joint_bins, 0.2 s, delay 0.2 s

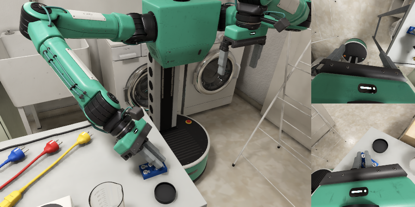R joints -51 116 30 98 149 -24 121, 659 -389 39, 54 54 -65, 71 -70 1, 11. L joints 103 2 -75 75 -81 108 -104, 571 -92 227, 0 0 -100, 0 -100 0, 110. Torso joints 518. Camera 1022 -559 507, -75 33 -57, 40 92 0

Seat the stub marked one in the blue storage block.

131 131 124 128 127 127 131 1 128 128 128 128 128 128 128 255 128
